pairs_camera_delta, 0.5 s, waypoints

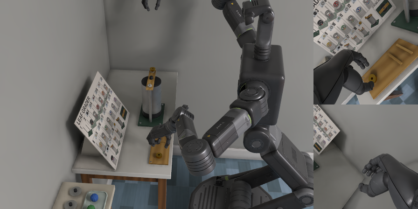R -24 -518 1816, 0 81 58, -97 13 -18, 27, tips 15 26 124, 21 68 126, 4 68 125, -12 68 121, -28 70 109. L 15 182 1545, 0 81 59, 94 19 -27, 43, tips 15 -18 124, 24 -75 125, 6 -76 126, -10 -40 66, -21 -39 59. Base. Camera 1132, 0 -81 -59

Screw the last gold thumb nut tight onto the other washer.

R: position x=+0 y=+0 z=+0 grip=+1 index index_x=+0 index_y=+1 index_z=+0 middle middle_x=+0 middle_y=+0 middle_z=+0 ring ring_x=+0 ring_y=+0 ring_z=+0 little little_x=+0 little_y=+0 little_z=+0 | L: position x=-4 y=+21 z=-5 rotation rx=+0.0 ry=-0.7 rz=+0.1 grip=+1 thumb thumb_x=+1 thumb_y=+0 thumb_z=+0 index index_x=+0 index_y=+0 index_z=+0 middle middle_x=+0 middle_y=+0 middle_z=-1 ring ring_x=+0 ring_y=+0 ring_z=+0 little little_x=+0 little_y=+0 little_z=+0 | base forward=+0 left=+0 turn_left=+0.0
